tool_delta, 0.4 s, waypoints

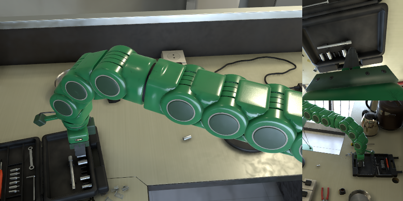R -197 721 575, -7 100 3, -27 -5 96, 0. Camera 759, 0 68 74, 100 0 0

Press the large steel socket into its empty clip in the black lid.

R499499510
